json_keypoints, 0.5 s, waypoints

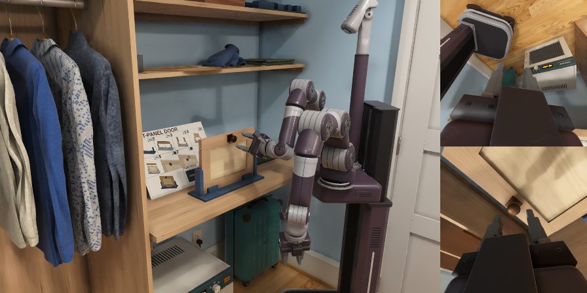R 403 -55 1119, 71 -70 0, 41 42 -81, 50. L 248 383 816, -3 -33 -94, 99 8 -6, 40. Base. Camera 466 1409 1514, 2 -96 -28, -100 -2 -1
{"right": {"points": [318.0, 29.6, 1119.0, 389.1, -69.2, 1147.3, 417.7, -40.3, 1090.8]}, "left": {"points": [251.5, 422.7, 929.4, 278.1, 385.7, 814.5, 218.8, 380.7, 817.8]}, "base": [0.0, 0.0, 0.000]}

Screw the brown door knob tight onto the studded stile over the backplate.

{"right": {"points": [293.4, 55.1, 1119.1, 364.1, -44.0, 1147.2, 392.8, -15.1, 1090.7]}, "left": {"points": [251.7, 422.3, 929.6, 278.3, 385.4, 814.6, 218.9, 380.5, 817.9]}, "base": [0.0, 0.0, -0.001]}
